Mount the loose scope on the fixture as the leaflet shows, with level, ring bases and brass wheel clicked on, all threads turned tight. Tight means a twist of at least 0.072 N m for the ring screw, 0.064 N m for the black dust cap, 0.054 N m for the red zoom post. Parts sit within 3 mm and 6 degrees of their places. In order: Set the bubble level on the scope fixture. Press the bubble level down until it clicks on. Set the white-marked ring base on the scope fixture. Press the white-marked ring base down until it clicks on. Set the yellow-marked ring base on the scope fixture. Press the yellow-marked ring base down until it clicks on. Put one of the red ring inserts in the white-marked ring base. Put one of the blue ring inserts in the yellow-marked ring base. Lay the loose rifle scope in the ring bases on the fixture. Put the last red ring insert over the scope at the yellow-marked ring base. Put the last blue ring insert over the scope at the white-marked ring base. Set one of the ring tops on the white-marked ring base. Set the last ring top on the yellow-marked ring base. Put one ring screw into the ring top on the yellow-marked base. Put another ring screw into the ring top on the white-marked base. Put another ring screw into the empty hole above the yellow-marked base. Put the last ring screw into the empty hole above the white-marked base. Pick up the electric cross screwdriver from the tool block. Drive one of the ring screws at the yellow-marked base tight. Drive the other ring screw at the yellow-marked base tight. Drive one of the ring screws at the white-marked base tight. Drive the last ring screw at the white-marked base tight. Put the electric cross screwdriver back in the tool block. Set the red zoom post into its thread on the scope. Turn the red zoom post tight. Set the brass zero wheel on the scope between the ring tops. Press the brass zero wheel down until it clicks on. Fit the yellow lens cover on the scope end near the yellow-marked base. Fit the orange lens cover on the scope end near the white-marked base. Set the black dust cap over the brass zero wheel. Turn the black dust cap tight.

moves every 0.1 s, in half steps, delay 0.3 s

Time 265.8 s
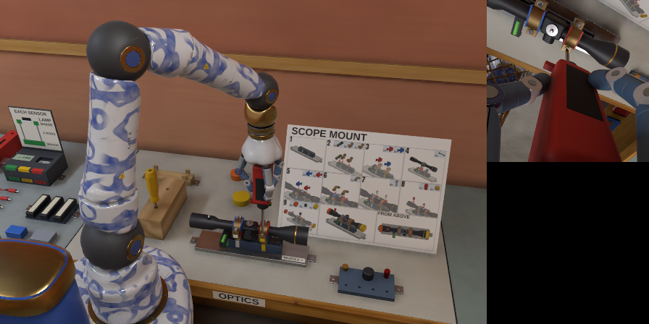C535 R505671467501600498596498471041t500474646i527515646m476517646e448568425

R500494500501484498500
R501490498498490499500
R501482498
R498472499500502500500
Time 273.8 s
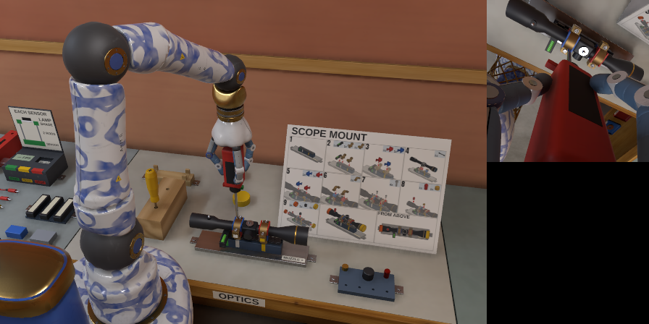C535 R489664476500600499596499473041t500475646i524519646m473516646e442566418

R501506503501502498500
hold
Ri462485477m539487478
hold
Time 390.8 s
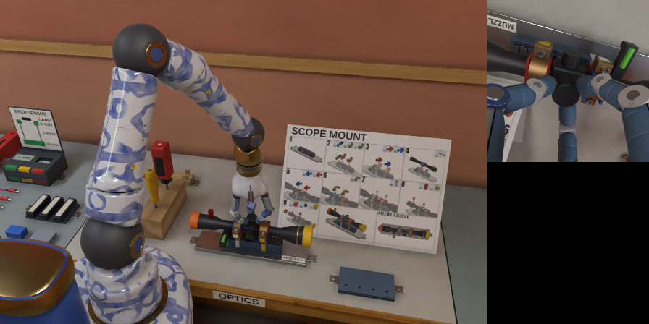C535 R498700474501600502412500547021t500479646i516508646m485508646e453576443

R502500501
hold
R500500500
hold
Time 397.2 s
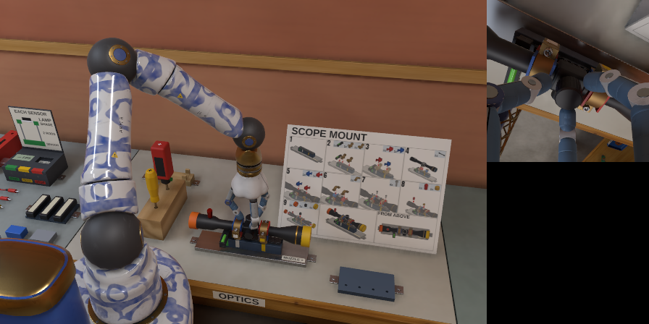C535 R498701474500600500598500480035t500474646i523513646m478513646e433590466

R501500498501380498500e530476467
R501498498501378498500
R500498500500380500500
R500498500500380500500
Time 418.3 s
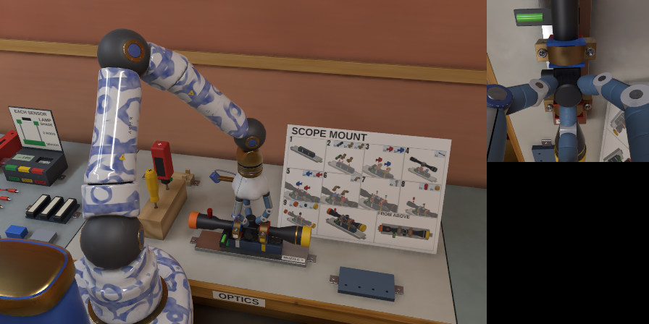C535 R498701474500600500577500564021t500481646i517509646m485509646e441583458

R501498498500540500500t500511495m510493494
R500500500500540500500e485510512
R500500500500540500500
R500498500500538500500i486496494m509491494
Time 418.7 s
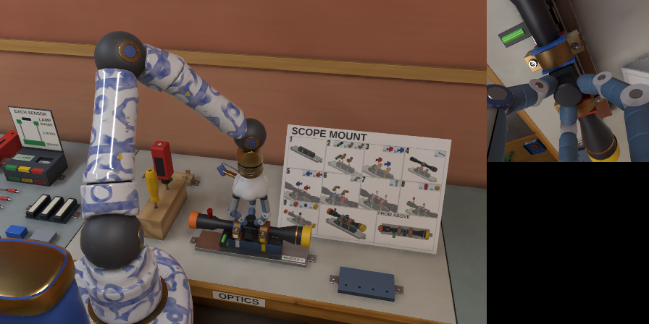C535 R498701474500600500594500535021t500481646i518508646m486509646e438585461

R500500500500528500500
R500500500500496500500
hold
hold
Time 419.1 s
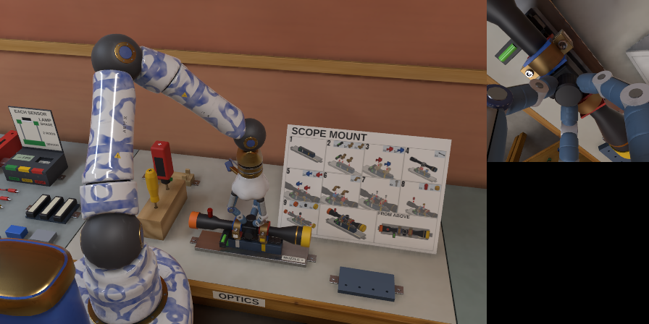C535 R498701474500600500600500508021t500481646i518508646m487510646e436587463

hold
hold
R500500500500508500500
R500500500500516500500
R500500500500514500500m509490494
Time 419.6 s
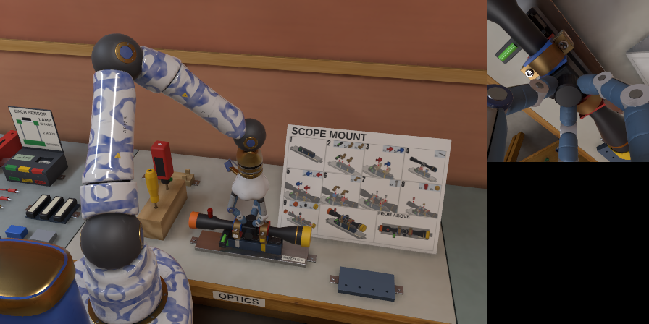C535 R498701474500600500599500512021t500481646i517509646m486509646e436587463

hold
hold
Rt500508497i489497496m507493496
Rt500503499i496499499m502497499
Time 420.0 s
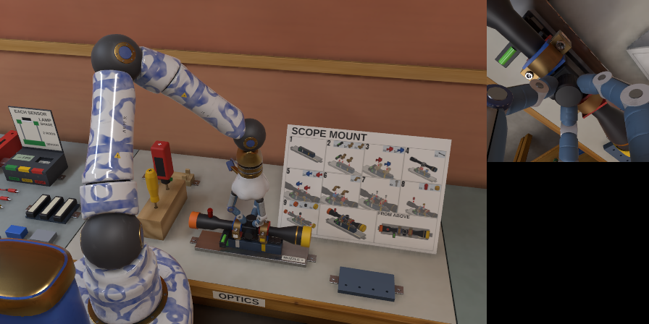C535 R498701474500600500600500505021t500481646i518508646m486509646e436587463

Rt500499500i501500500m499500500
Rt500499500i501501500m499501500
Rt500498500i501501500m498501500
Rt500498500i502501500m498501500
Rt500495500i503503500m495502500
Rt500496500i503503500m495502500
Ri501503500m495502500
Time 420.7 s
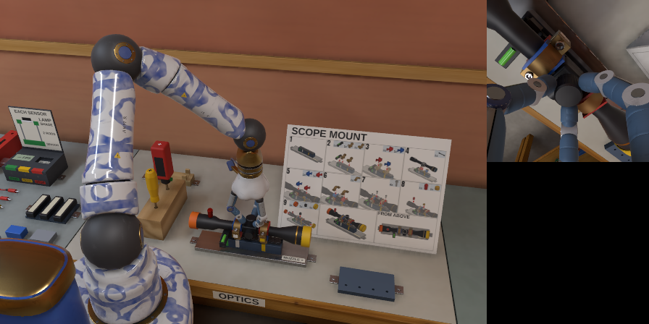C535 R498701474500600500600500504025t500479647i520509646m484511646e436587463

R500498500
Ri500501500
hold
hold
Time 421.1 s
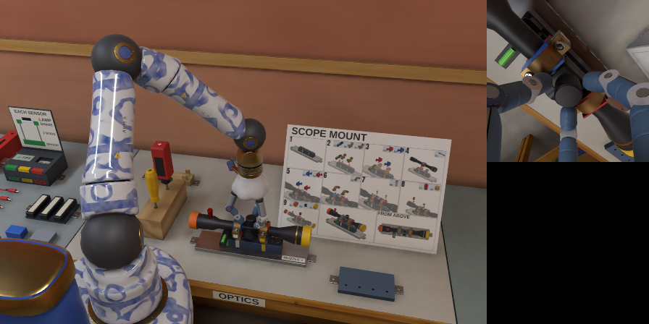C535 R498701474500600500600500504034t500474647i522512646m480513646e436587463

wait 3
R501486498
R501470498
R500464500500508500500
R501462503500518500500
R502454508499532502500e475500499
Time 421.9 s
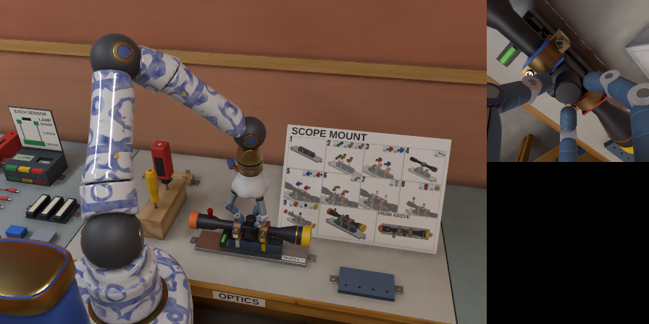C535 R498699474500600500600500504035t500474647i522513647m478513646e435587463

R503444514499548502500e469506505
R505436519497560501500e467508508
R504434521499566502500e471510508
R505434522499564502500e475512510
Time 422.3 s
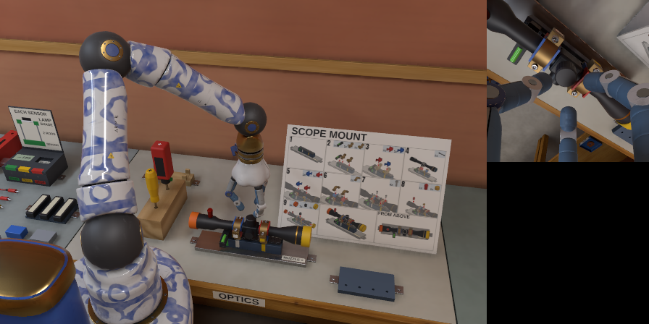C535 R499690475500600500599500487035t500474647i522513647m478513646e432585460

R506436520500558500500e479512511
R504450516500542500500
R503466511499526502500
R501482505
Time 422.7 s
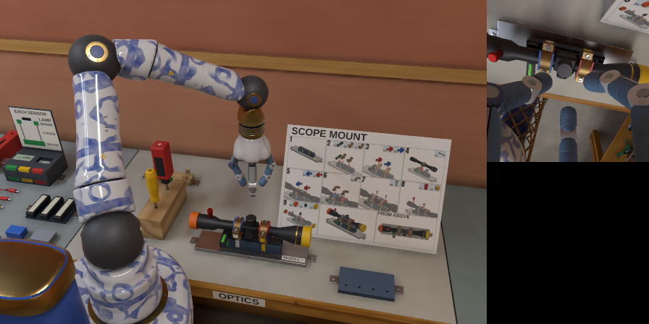C535 R500678479500600500586500448035t500474647i522513647m478513646e425587462

R502494501500504500500
hold
hold
hold
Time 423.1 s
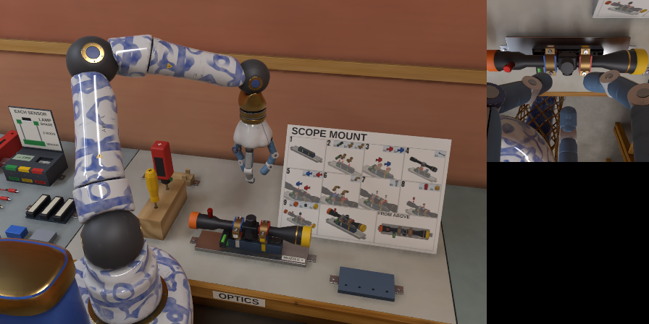C535 R500669481500600500572500431035t500474647i522513647m478513646e424588463

hold
hold
hold
hold
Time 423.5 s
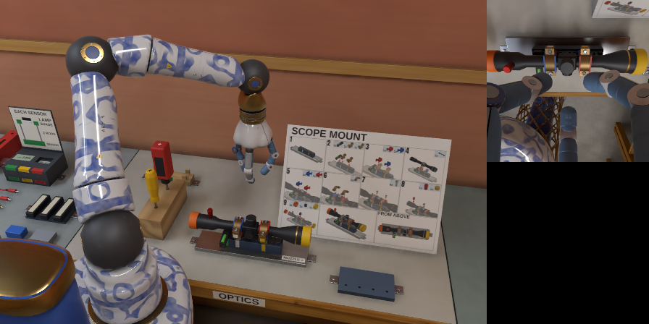C535 R500670481500600500572500431035t500474647i522513647m478513646e424588463

hold
hold
hold
hold
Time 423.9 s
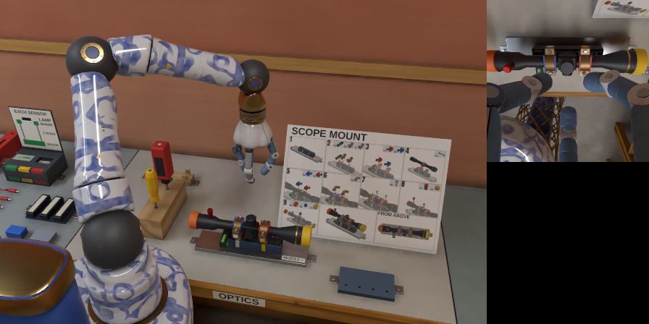C535 R500670481500600500572500431035t500474647i522513647m478513646e424588463

done
